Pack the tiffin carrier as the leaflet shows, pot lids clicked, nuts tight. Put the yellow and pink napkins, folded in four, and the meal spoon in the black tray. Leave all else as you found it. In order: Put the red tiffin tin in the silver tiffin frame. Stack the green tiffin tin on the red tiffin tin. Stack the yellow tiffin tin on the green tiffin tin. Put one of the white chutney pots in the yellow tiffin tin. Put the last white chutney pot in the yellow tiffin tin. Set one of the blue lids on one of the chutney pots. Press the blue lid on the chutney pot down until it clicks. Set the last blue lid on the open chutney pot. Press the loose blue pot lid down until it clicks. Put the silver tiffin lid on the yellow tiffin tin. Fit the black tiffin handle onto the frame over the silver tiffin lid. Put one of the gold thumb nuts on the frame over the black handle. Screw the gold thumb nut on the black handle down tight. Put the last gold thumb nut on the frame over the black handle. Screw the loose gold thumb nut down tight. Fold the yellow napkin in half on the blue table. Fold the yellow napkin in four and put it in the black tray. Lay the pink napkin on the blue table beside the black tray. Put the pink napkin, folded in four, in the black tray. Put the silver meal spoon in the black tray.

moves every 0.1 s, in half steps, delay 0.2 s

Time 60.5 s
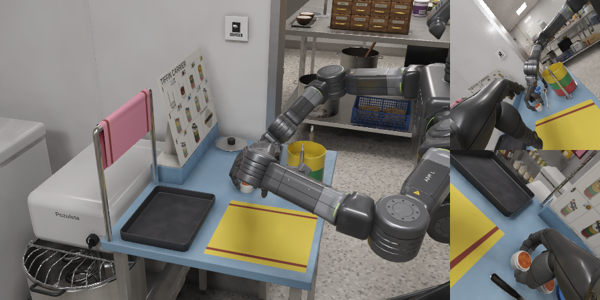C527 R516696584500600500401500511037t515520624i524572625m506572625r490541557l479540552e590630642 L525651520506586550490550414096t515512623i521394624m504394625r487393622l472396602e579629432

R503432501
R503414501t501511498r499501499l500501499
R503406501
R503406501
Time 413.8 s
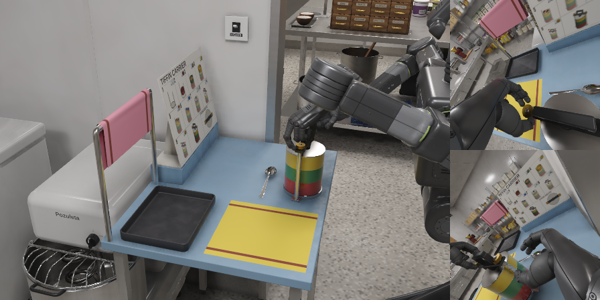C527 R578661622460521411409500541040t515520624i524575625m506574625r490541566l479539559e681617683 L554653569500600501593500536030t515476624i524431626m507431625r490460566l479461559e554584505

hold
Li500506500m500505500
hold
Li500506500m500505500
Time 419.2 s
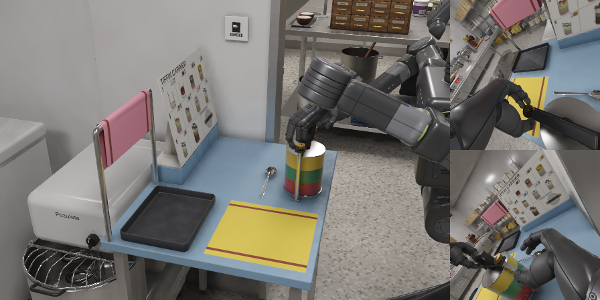C527 R578661621460521411409500541040t515520624i524575625m506574625r490541566l479539559e681617683 L554654569500600500592500540026t515476624i523436625m506437626r490460566l478461559e554585506

Li500505500m500506499
Lt500496499i500501499m500502498
Lt501489498i499504498m500505497r500500498l501499498
Lt501482496i499506497m500507496r500500497
L501498497502502499500i499507498l501499497
L499498498502522499500t502484496i499508498m500509497r500500497e502492484
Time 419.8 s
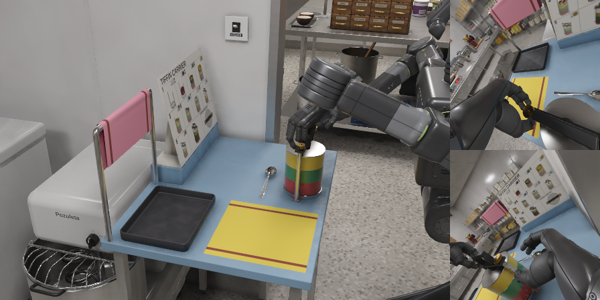C527 R578661621460521411409500541040t515520624i524575625m506574625r490541566l479539559e681617683 L554654569500600500592500540021t515475624i523438625m506440625r490460565l479461558e554585506

L499498498500548500500r500500497l501500498
L500498500500572500500t501489498i499506499m500507498l500500498
L500498500502586499500t500490498m500506498r500500497l500500498
L501498502502592499500t500489498i499507498m499506497l500500498e495520412
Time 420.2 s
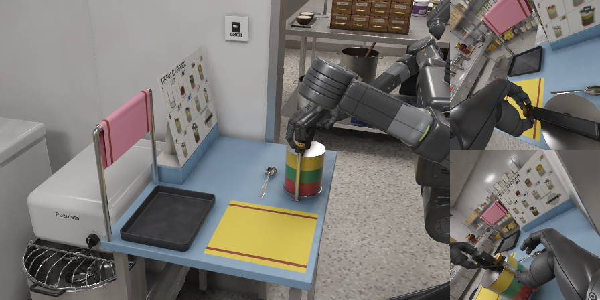C527 R578661621460521411409500541040t515520624i524575625m506574625r490541566l479539559e681617683 L554654568500600500598500518019t516474624i524438625m506441625r490460561l479460556e554585499

L503500501500594500500t500490498i499506498r500499497l500499498
L503500501500596500500l500499498e504526408
L504498500500596500500t500488497i499507498l500499498
L504498499502584499500t500486496i499508497m500507497r499499498
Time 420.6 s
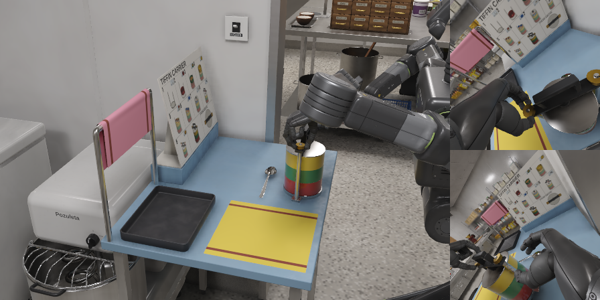C527 R578661621460521411409500541040t515520624i524575625m506574625r490541566l479539559e681617683 L554654569500600500588499453020t516474624i524438625m506440625r490459558l479460553e553590480

L504498499502568499500t500485496i499509497m500508497l500499499
L504498499502540499500r500499499
L502498499502516499500r500499499
hold
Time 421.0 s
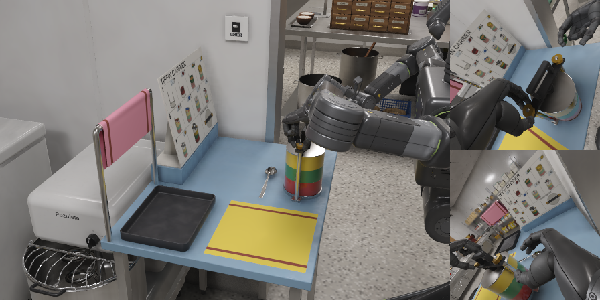C527 R577661621460521411409500541040t515520624i524575625m506574625r490541566l479539559e681617683 L554654569500600500551500414019t515473624i524438625m506440625r490458556l478458551e555595470

L504498499500500500500
hold
hold
Lt501491498i499505499m500505498
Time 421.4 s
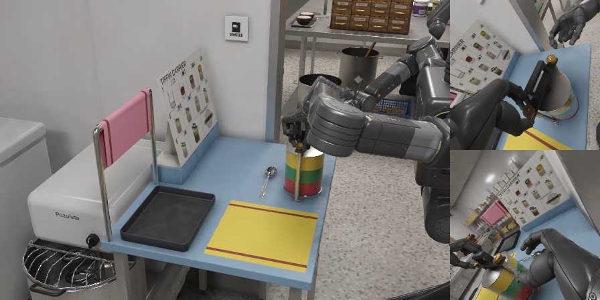C527 R578661621460521411409500541040t515520624i524575625m506574625r490541566l479539559e681617683 L554654569500600501547501412019t515473624i524438625m506440626r490457556l478458551e555596469

Lt500498500i500501500m500501500
Lt500501500i500499500m500499500
Lt500501500i500499500m500499500
Lt500502500i500498500m500498500
Lt500502500i500497500m500498500
Lt500503499i500497499m500497499
Lt500502500i500497500m500497499
Lt501500500
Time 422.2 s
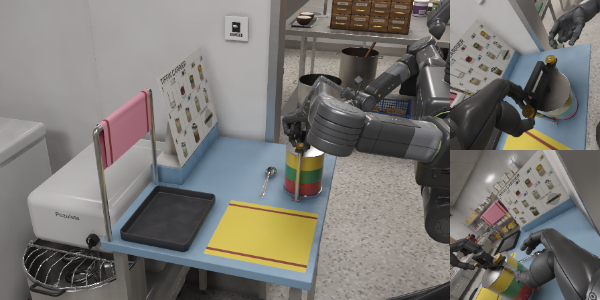C527 R578661621460521411409500541040t515520624i524575625m506574625r490541566l479539559e681617683 L554653569500600500548500412027t515477624i524434625m505436626r490457556l478458551e555596469

Lt500498500i500498500m500496500r500502503l500500502
L499498496500486500500r500502506l501502505
L499500496500452500500r500501505l500502503e499476529
L499500498499418498500m501499500r500500503l501502505
L499498498500398500500r500500502l500501504
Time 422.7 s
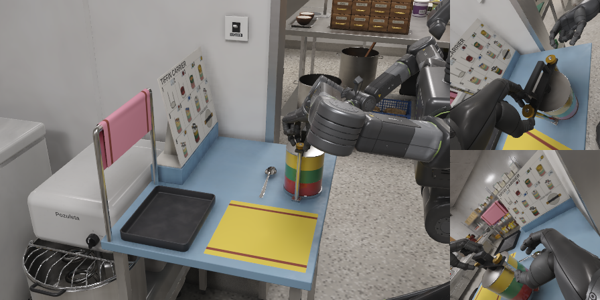C527 R578661621460521411409500541040t515520624i524575625m506574625r490541566l479539559e681617683 L554653569500600500555500416030t515476624i524432625m506432625r490459560l478459554e554594472

L499498498500388500500r500500502l501501504e496460607
L499498496498384501500r500500502
L499498496498390501500r500500502
L500498496498400501500r500500502e508484596
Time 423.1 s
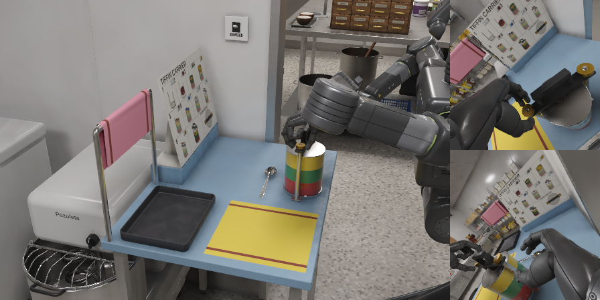C527 R578661621460521411409500541040t515520624i524575625m506574625r490541566l479539559e681617683 L554654569501600501597499475030t515476624i524432625m506431625r490459563l479461559e553586492

L500498496498420501500r500500502
L500498496498456501500
hold
hold
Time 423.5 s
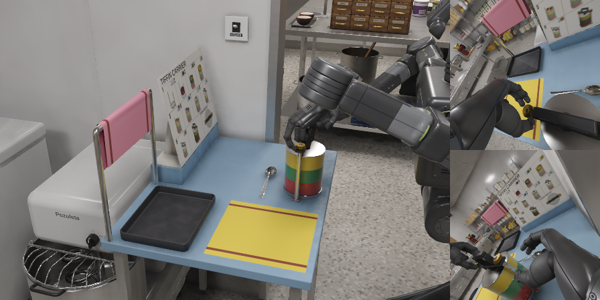C527 R578661622460521411409500541040t515520624i524575625m506574625r490541566l479539559e681617683 L554653569500600500593500538030t515476624i524431625m506431625r490459565l479461559e555585506

Lt500497500i500503500m500504500
Lt500496500i500504500m500505500
Li500504500m500505500
Lt500502500i500504500m500505500
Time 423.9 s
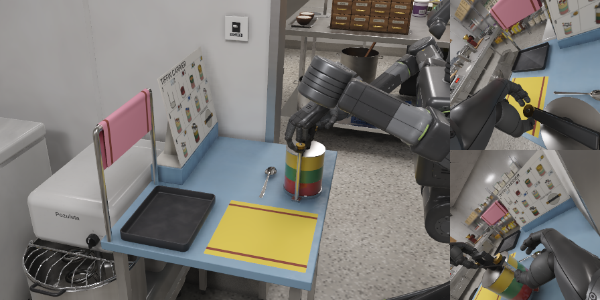C527 R578661621460521411409500541040t515520624i524575625m506574625r490541566l479539559e681617683 L554653568500600500592500540027t515475624i524433625m507433625r490459566l479461559e555585506

Li500504500m500505500
Li500504500m500505500
Lt501500500i499500500m500501500
Lt501492499i499502499m500503498
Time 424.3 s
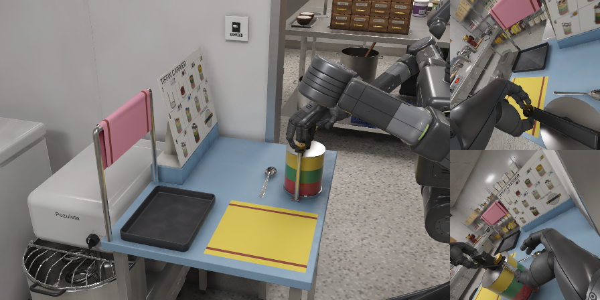C527 R578661621460521411409500541040t515520624i524575625m506574625r490541566l479539559e681617683 L554653568500600500592500540023t515476624i524437625m507439626r490459566l479461559e555585506

Lt501489498i499504498m499504497r500500497l500500497
Lt501492499i500504499m500503498l501500497
L499498498500508500500t501492498i499504499m500504498r500500497
L499498498502532499500t501490498i499505499m500505498r500500497l501499497
